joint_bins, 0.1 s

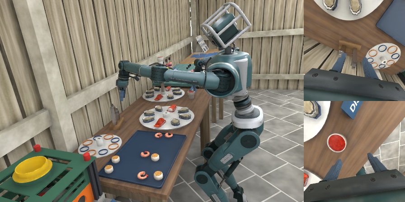R joints 83 99 -91 135 -95 83 -100, 276 -377 869, 1 2 -100, -70 -71 -2, 78. L joints 103 20 -101 51 -85 84 -134, 653 197 988, 20 6 -98, -28 96 0, 49. Torso joints 335. Base. Camera -68 1366 1446, 38 -86 -35, -92 -37 -10

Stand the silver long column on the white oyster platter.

128 127 128 128 128 128 129 181 128 128 128 127 128 128 127 114 128 129 129 128
